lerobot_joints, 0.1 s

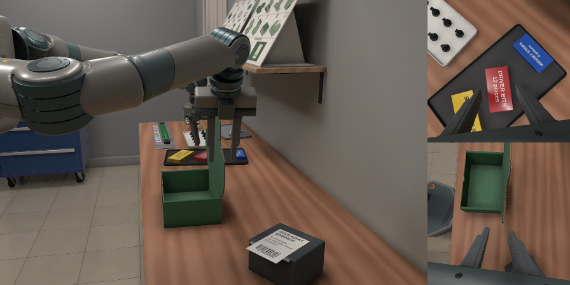R joints 83 14 -73 68 -87 90 -49, 702 16 1021, -9 31 -95, 98 22 -2, 40. L joints 51 75 -61 94 -116 81 89, 542 645 867, 10 25 -96, 94 -35 0, 72. Torso joints 732. Base. Camera 832 -852 1298, -16 95 -27, 99 17 -1
{"right_j1.pos": 83.4, "right_j2.pos": 13.6, "right_j3.pos": -73.4, "right_j4.pos": 68.1, "right_j5.pos": -86.7, "right_j6.pos": 89.7, "right_j7.pos": -48.7, "right_grip.pos": 31, "left_j1.pos": 50.6, "left_j2.pos": 75.2, "left_j3.pos": -60.5, "left_j4.pos": 94.5, "left_j5.pos": -116.2, "left_j6.pos": 81.2, "left_j7.pos": 89.3, "left_grip.pos": 56, "t1.pos": 732.2, "forward.pos": 0.0, "left.pos": 0.0, "turn_left.pos": 0.0}

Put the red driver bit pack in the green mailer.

{"right_j1.pos": 83.7, "right_j2.pos": 10.9, "right_j3.pos": -73.5, "right_j4.pos": 62.7, "right_j5.pos": -86.5, "right_j6.pos": 90.1, "right_j7.pos": -56.8, "right_grip.pos": 31, "left_j1.pos": 50.6, "left_j2.pos": 75.2, "left_j3.pos": -60.5, "left_j4.pos": 94.7, "left_j5.pos": -116.6, "left_j6.pos": 81.2, "left_j7.pos": 89.6, "left_grip.pos": 56, "t1.pos": 732.2, "forward.pos": 0.0, "left.pos": 0.0, "turn_left.pos": 0.0}
